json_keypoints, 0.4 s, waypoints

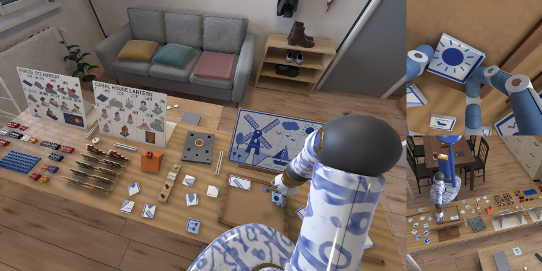R 408 127 31, 11 -5 -99, 86 50 7, 33, tips 0 -58 148, 5 3 145, -9 3 147. Base. Head 45 54. Camera -8 203 789, 42 42 -81, 71 -71 0
{"arm": {"points": [394.3, 133.5, 150.5, 385.1, 113.9, 29.6, 430.5, 140.5, 33.3], "thumb": [0.0, -57.8, 147.9], "index": [4.8, 3.5, 145.4], "middle": [-8.7, 3.3, 147.1]}, "base": [0.0, 0.0, 0.000], "head": [0.785, 0.936]}

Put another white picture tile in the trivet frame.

{"arm": {"points": [391.9, 132.4, 150.1, 386.9, 114.5, 29.1, 428.6, 139.5, 33.5], "thumb": [0.0, -59.6, 147.8], "index": [2.8, 1.0, 143.8], "middle": [-6.6, 2.2, 146.3]}, "base": [0.0, -0.1, 0.000], "head": [0.781, 0.936]}
